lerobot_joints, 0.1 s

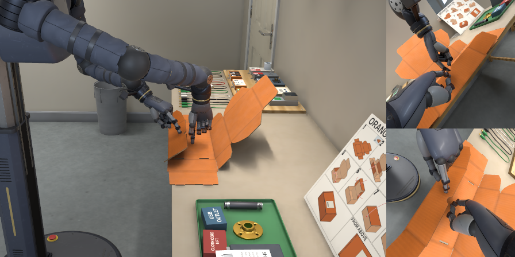R joints 67 10 -93 59 76 -68 -35, 548 -53 886, -2 -52 -85, 6 85 -52, 0, tips 33 78 95, 28 110 121, 5 40 64, -10 38 59, -22 38 54. L joints 4 26 -46 111 -6 -52 37, 436 58 867, 19 -8 -98, -91 35 -21, 0, tips 32 -78 95, 29 -113 120, 6 -40 64, -10 -37 59, -22 -37 55. Torso joints 835. Base. Camera 524 -1392 1505, 1 92 -40, 100 0 3
{"right_j1.pos": 66.8, "right_j2.pos": 10.1, "right_j3.pos": -93.3, "right_j4.pos": 59.4, "right_j5.pos": 76.4, "right_j6.pos": -67.6, "right_j7.pos": -34.9, "right_grip.pos": 0, "right_thumb_x.pos": 33.0, "right_thumb_y.pos": 78.0, "right_thumb_z.pos": 94.6, "right_index_x.pos": 28.2, "right_index_y.pos": 110.4, "right_index_z.pos": 121.1, "right_middle_x.pos": 5.4, "right_middle_y.pos": 39.9, "right_middle_z.pos": 63.5, "right_ring_x.pos": -9.7, "right_ring_y.pos": 37.7, "right_ring_z.pos": 59.0, "right_little_x.pos": -21.8, "right_little_y.pos": 37.7, "right_little_z.pos": 54.5, "left_j1.pos": 3.6, "left_j2.pos": 25.6, "left_j3.pos": -45.6, "left_j4.pos": 110.6, "left_j5.pos": -6.3, "left_j6.pos": -51.8, "left_j7.pos": 36.9, "left_grip.pos": 0, "left_thumb_x.pos": 32.3, "left_thumb_y.pos": -78.0, "left_thumb_z.pos": 94.6, "left_index_x.pos": 29.1, "left_index_y.pos": -112.8, "left_index_z.pos": 119.9, "left_middle_x.pos": 5.6, "left_middle_y.pos": -40.4, "left_middle_z.pos": 63.5, "left_ring_x.pos": -9.8, "left_ring_y.pos": -37.5, "left_ring_z.pos": 59.0, "left_little_x.pos": -22.0, "left_little_y.pos": -37.3, "left_little_z.pos": 54.6, "t1.pos": 834.7, "forward.pos": 0.0, "left.pos": 0.0, "turn_left.pos": 0.0}

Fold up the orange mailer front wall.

{"right_j1.pos": 66.2, "right_j2.pos": 8.1, "right_j3.pos": -93.8, "right_j4.pos": 55.3, "right_j5.pos": 76.9, "right_j6.pos": -68.0, "right_j7.pos": -37.1, "right_grip.pos": 0, "right_thumb_x.pos": 32.6, "right_thumb_y.pos": 78.2, "right_thumb_z.pos": 94.9, "right_index_x.pos": 31.0, "right_index_y.pos": 114.8, "right_index_z.pos": 119.9, "right_middle_x.pos": 5.4, "right_middle_y.pos": 39.9, "right_middle_z.pos": 63.5, "right_ring_x.pos": -9.7, "right_ring_y.pos": 37.6, "right_ring_z.pos": 58.5, "right_little_x.pos": -21.6, "right_little_y.pos": 37.7, "right_little_z.pos": 54.4, "left_j1.pos": 9.0, "left_j2.pos": 24.2, "left_j3.pos": -47.2, "left_j4.pos": 104.0, "left_j5.pos": 2.4, "left_j6.pos": -55.9, "left_j7.pos": 33.2, "left_grip.pos": 0, "left_thumb_x.pos": 32.2, "left_thumb_y.pos": -78.0, "left_thumb_z.pos": 94.5, "left_index_x.pos": 28.7, "left_index_y.pos": -110.4, "left_index_z.pos": 120.9, "left_middle_x.pos": 5.5, "left_middle_y.pos": -40.0, "left_middle_z.pos": 63.9, "left_ring_x.pos": -9.8, "left_ring_y.pos": -37.6, "left_ring_z.pos": 58.9, "left_little_x.pos": -21.8, "left_little_y.pos": -37.4, "left_little_z.pos": 54.6, "t1.pos": 833.5, "forward.pos": 0.0, "left.pos": 0.0, "turn_left.pos": 0.0}
